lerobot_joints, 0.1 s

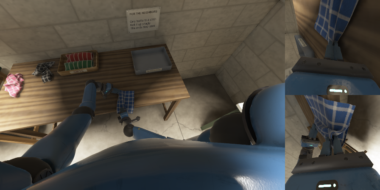R joints -57 -7 88 -54 -46 -13, 428 83 23, 83 21 -52, -53 -2 -85, 13. L joints 5 35 36 49 -80 -18, 601 93 23, 0 -74 -67, 0 67 -74, 4. Torso joints 748. Base. Camera 94 -13 836, 47 -9 -88, -19 -98 0
{"right_j1.pos": -57.1, "right_j2.pos": -6.8, "right_j3.pos": 87.6, "right_j4.pos": -54.4, "right_j5.pos": -45.8, "right_j6.pos": -13.5, "right_grip.pos": 14, "left_j1.pos": 4.7, "left_j2.pos": 34.6, "left_j3.pos": 35.7, "left_j4.pos": 48.6, "left_j5.pos": -80.3, "left_j6.pos": -17.9, "left_grip.pos": 5, "t1.pos": 748.2, "forward.pos": 0.0, "left.pos": 0.0, "turn_left.pos": 0.0}

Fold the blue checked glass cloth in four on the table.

{"right_j1.pos": -56.8, "right_j2.pos": -6.8, "right_j3.pos": 88.0, "right_j4.pos": -52.7, "right_j5.pos": -45.4, "right_j6.pos": -15.8, "right_grip.pos": 9, "left_j1.pos": 5.0, "left_j2.pos": 34.6, "left_j3.pos": 35.7, "left_j4.pos": 48.5, "left_j5.pos": -80.4, "left_j6.pos": -18.0, "left_grip.pos": 5, "t1.pos": 748.1, "forward.pos": -0.1, "left.pos": 0.0, "turn_left.pos": 0.0}
